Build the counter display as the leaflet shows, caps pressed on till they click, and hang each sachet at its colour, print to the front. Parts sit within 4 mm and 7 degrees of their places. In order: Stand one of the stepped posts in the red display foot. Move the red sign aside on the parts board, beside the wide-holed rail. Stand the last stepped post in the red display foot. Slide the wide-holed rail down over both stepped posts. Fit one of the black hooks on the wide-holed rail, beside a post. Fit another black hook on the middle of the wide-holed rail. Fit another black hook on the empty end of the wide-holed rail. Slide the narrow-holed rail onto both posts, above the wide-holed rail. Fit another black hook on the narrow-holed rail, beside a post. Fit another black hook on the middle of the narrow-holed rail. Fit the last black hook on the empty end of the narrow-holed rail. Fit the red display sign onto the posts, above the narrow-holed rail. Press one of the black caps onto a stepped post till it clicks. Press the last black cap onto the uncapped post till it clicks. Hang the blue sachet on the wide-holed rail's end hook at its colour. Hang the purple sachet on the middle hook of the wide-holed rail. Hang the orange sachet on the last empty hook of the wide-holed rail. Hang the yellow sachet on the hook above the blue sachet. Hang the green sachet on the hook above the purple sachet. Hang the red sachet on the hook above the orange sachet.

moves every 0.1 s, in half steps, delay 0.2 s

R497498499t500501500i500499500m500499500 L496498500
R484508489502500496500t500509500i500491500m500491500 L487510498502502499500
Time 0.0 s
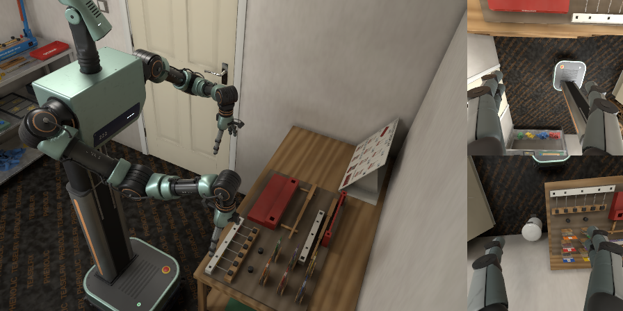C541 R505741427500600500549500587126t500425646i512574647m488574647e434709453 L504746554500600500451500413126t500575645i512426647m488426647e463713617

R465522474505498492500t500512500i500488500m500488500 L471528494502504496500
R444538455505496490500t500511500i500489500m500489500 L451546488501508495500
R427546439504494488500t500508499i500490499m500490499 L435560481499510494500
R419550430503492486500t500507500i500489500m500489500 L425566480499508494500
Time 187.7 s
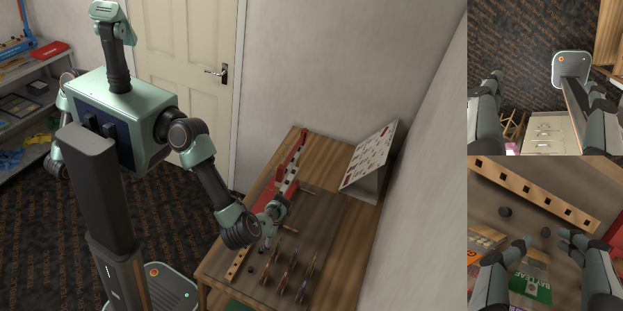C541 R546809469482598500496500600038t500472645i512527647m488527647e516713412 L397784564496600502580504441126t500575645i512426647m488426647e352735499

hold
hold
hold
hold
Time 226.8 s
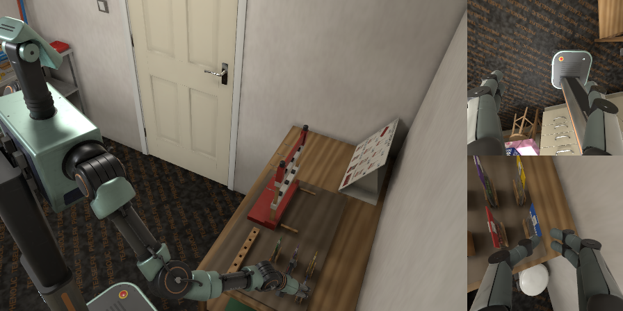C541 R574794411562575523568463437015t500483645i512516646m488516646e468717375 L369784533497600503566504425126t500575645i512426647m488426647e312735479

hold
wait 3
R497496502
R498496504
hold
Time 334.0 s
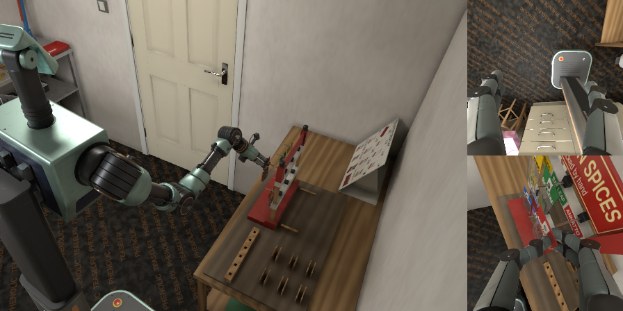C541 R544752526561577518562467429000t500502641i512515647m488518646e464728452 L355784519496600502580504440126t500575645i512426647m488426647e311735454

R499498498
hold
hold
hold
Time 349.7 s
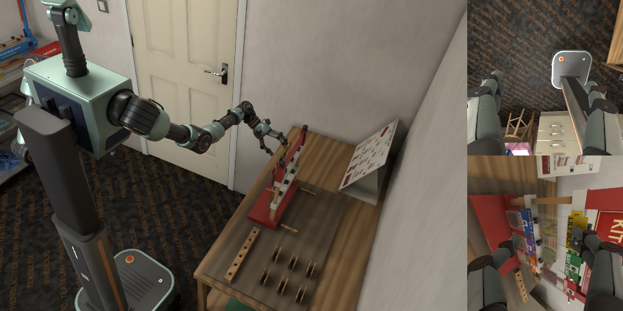C541 R566762564570561462553420471080t500451646i512548647m488548646e476719524 L358784585496600502580504441126t500575645i512426647m488426647e313735520

R493496500
R481496507
R471498513
R462498519
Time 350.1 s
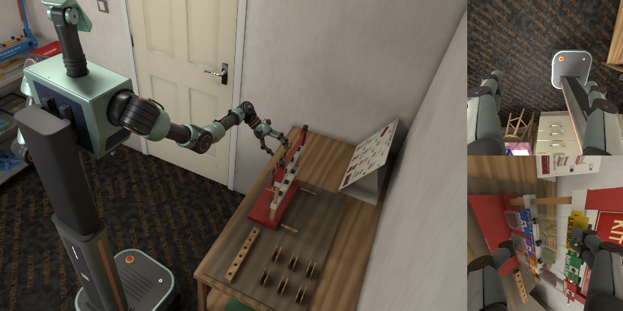C541 R566762564570561462553420471080t500451646i512548647m488548646e476719524 L358784585496600502580504441126t500575645i512426647m488426647e313735519

R458498519
R470498512
hold
hold
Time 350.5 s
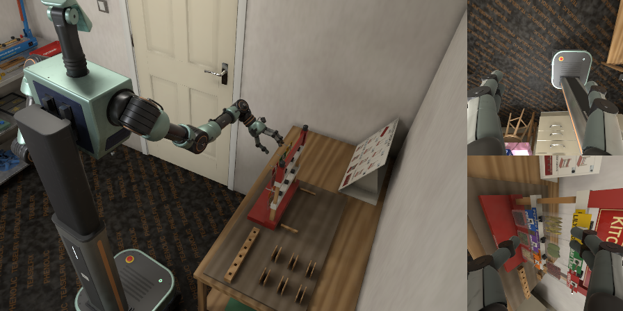C541 R559762568570561462553420471080t500451646i512548647m488548646e472721525 L358784585496600502580504441126t500575645i512426647m488426647e313735519

hold
hold
R480498513
R458498528
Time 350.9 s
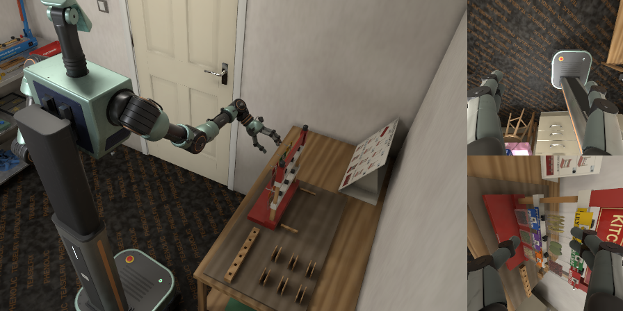C541 R558762568570560462553420471080t500451646i512548647m488548646e471721525 L358784585496600502580504441126t500575645i512426647m488426647e313735519

R441498538
R440496539
R446496535
R460498527
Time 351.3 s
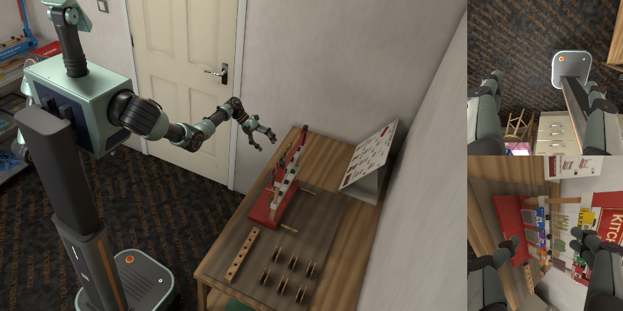C541 R551762573570561462553420471080t500451646i512548647m488548646e467721528 L358784585496600502580504441126t500575645i512426647m488426647e313735519

R476500515
hold
hold
hold
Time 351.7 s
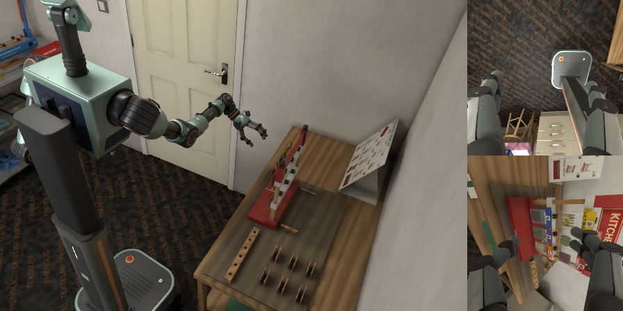C541 R543762580570560462553420471080t500451646i512548647m488548646e462720532 L358784585496600502580504441126t500575645i512426647m488426647e313735519

hold
hold
hold
hold
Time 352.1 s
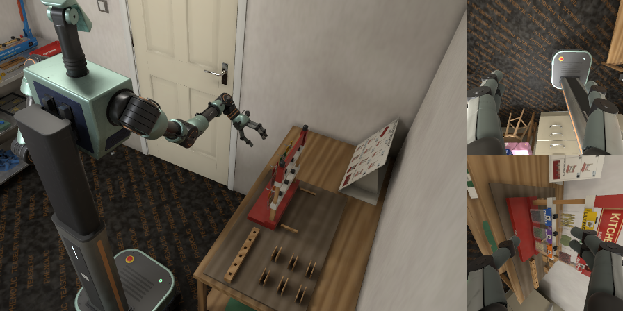C541 R543762579570561462553420471080t500451646i512548647m488548646e462720533 L358784585496600502580504441126t500575645i512426647m488426647e313735519

hold
hold
hold
hold
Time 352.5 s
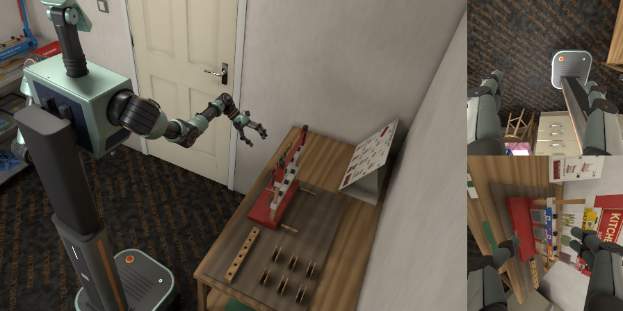C541 R542762580570561462553420471080t500451646i512548647m488548646e462720532 L358784585496600502580504441126t500575645i512426647m488426647e313735519

done
